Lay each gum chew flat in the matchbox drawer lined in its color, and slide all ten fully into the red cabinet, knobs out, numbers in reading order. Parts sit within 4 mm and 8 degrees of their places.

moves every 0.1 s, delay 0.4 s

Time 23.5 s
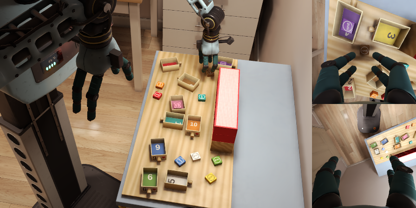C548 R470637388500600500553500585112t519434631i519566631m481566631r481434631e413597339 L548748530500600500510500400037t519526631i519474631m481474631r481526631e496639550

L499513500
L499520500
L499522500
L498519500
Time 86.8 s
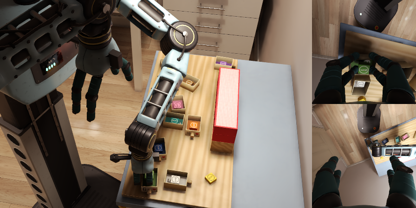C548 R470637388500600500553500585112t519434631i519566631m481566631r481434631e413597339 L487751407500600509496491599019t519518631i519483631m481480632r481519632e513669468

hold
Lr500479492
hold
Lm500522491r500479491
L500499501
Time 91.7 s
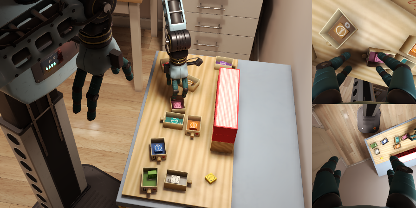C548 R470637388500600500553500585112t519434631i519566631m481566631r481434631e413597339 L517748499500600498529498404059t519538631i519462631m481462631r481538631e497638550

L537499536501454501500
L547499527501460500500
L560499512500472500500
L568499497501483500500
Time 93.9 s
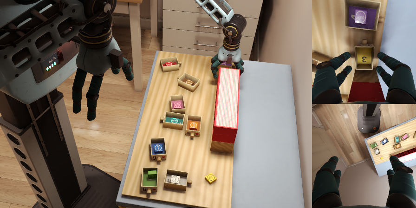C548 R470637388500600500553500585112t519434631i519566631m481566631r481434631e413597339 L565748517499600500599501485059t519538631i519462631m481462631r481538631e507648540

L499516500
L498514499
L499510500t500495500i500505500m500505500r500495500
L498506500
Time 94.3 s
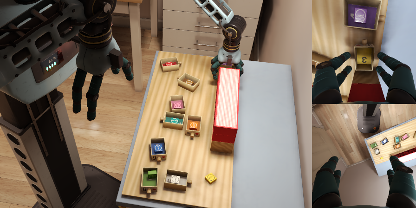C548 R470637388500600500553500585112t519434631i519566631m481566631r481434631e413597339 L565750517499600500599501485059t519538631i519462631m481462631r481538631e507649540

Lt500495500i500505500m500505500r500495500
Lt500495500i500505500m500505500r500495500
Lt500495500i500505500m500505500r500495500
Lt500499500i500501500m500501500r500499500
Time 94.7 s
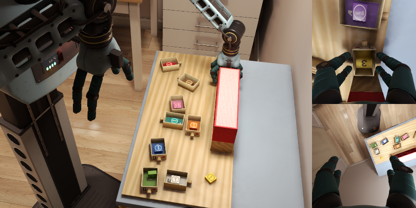C548 R470637388500600500553500585112t519434631i519566631m481566631r481434631e413597339 L565754517499600500599501485055t519535631i519464631m481464631r481536631e508652538

Lt500497499i500506499m500505499r500495499
Lt500495499i500509498m500508498r500492498
L499498499m500508499r500492499
L499496499i500508499
L499493500499498499500
L497492501499493499500
L495492502500485500500
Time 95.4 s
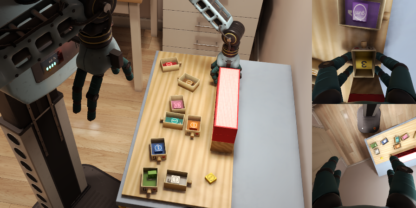C548 R470637388500600500553500585112t519434631i519566631m481566631r481434631e413597339 L564755517499600500599501485046t519531631i519468631m481469631r481531631e508652537

L492494503500473500500
L490496506500462500500
L488498508500454500500
L487499509500450500500
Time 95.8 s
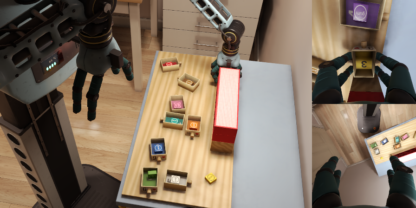C548 R470637388500600500553500585112t519434631i519566631m481566631r481434631e413597339 L565753517500600500599500487046t519531631i519469631m481469631r481531631e508651538

L486499511500448500500
L485499512500447500500
L484499513500447500500
L485499512500448501500
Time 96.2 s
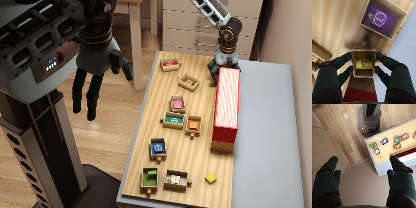C548 R470637388500600500553500585112t519434631i519566631m481566631r481434631e413597339 L562752519500600500597500523046t519531631i519469631m481469631r481531631e506649541

L493499508500451501500
L504499503500457500500
L517501496500469500500
L523503491500481500500
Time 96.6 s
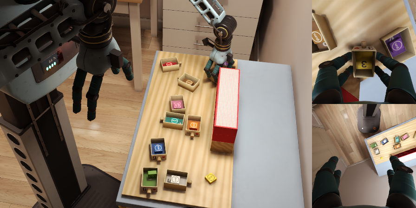C548 R470637388500600500553500585112t519434631i519566631m481566631r481434631e413597339 L558752523501600500568500573046t519531631i519469631m481469631r481531631e504647544

L520505490
L512506493
L504505497
hold
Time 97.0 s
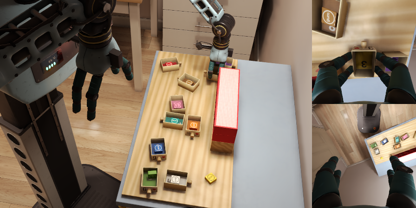C548 R470637388500600500553500585112t519434631i519566631m481566631r481434631e413597339 L558752525500600500525500597046t519531631i519469631m481469631r481531631e503647544

hold
hold
hold
Lt500497500i500506499m500505499r500495499
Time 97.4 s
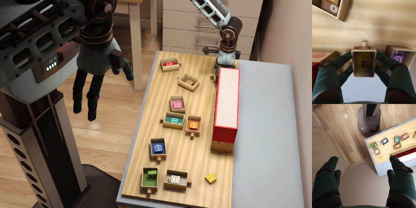C548 R470637388500600500553500585112t519434631i519566631m481566631r481434631e413597339 L563754522499600500517500598045t519531631i519469631m481469631r481531631e506651540

Lt500499500i500502500m500502500r500498500
Lt500501500i500499500m500499500r500501500
Lt500503500i500497500m500497500r500503500
Lt500505500i500495500m500495500r500505500
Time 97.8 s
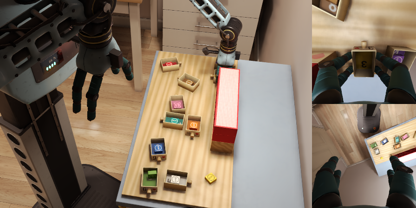C548 R470637388500600500553500585112t519434631i519566631m481566631r481434631e413597339 L563755522500600500518500598046t519531631i519469631m481469631r481531631e506651539

Lt500506500i500493500m500493500r500507500
Li500495500m500495500r500505500
Li500498500
L499498500
L499493500
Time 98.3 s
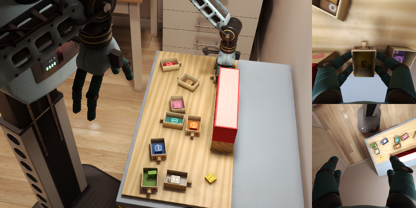C548 R470637388500600500553500585112t519434631i519566631m481566631r481434631e413597339 L563755522500600500518500598053t519535631i519465631m481466631r481535631e506651539

L499486500
L498478500
L494473501t500494500i500506500m500506500r500494500
L483476505t500498500i500502500m500502500r500498500
L467483509t500495500i500508500m500508500r500492500
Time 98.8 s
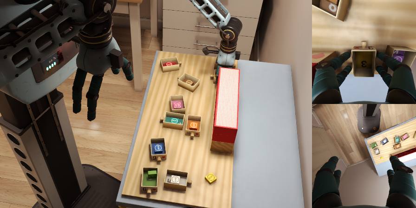C548 R470637388500600500553500585112t519434631i519566631m481566631r481434631e413597339 L563754522500600500518500598060t519538631i519462631m481462631r481538631e506651540

L448491511499502500500t500495500i500505500m500505500r500495500
L435496507499506500500i500505500m500505500r500495500
L431498489498515499500t500495500i500505500m500505500r500495500
L435498465497526499500t500499500i500501500m500501500r500499500
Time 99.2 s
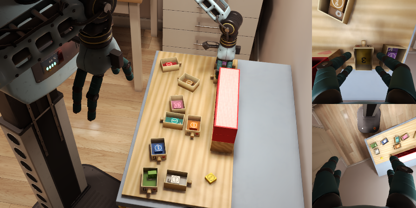C548 R470637388500600500553500585112t519434631i519566631m481566631r481434631e413597339 L561746523500600500518500598054t519535631i519465631m481465631r481535631e502644545

L445498442495536499500t500496500i500506499m500507499r500493499
L454498426494543499500t500498500i500502500m500503500r500497500
L460498418493546499500t500497499i500505499m500505499r500495499
L462498416493548499500t500500501i500500501m500500501r500500501
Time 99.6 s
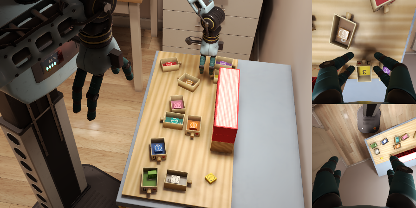C548 R470637388500600500553500585112t519434631i519566631m481566631r481434631e413597339 L545745525501600500523500597044t519530631i519470631m481470631r481530631e496636551

L462498417493548500500t500500501m500499500r500501500
L462498418493548500500
L462497419493547501500e527536470
L462497419493547502500
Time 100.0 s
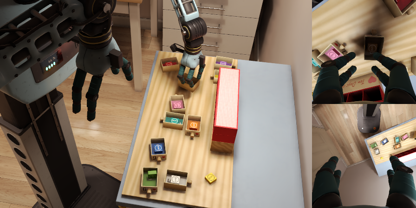C548 R470637388500600500553500585112t519434631i519566631m481566631r481434631e413597339 L529745504502600494562504578037t519527631i519474631m481474631r481526631e496636551

L462497420493547503500
L462497421494548504500
L462497422495547504500
L462497423495547505500
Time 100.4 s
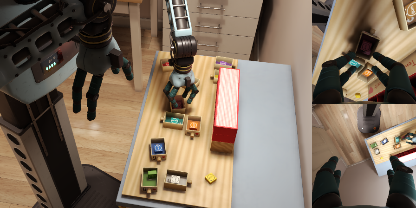C548 R470637388500600500553500585112t519434631i519566631m481566631r481434631e413597339 L517744477496599487593508535038t519527632i519473632m481474631r481527631e502646545

L463497423496547505500
L463498425497547506500
L465498429498545506500
L468497435498541505500e501512418
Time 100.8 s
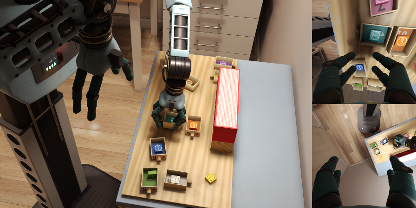C548 R470637388500600500553500585112t519434631i519566631m481566631r481434631e413597339 L505744451485598486598513482038t519527632i519473632m481473631r481527631e512659528

L476497451498531504500
L484497469498520502500
L491498485499510501500
L496499495
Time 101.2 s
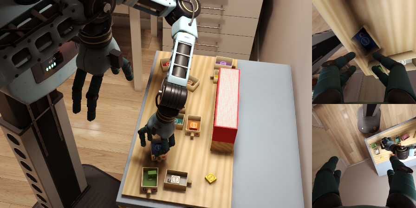C548 R470637388500600500553500585112t519434631i519566631m481566631r481434631e413597339 L494743427472596494574517435038t519527632i519473632m481473631r481527631e518669502

hold
hold
hold
hold
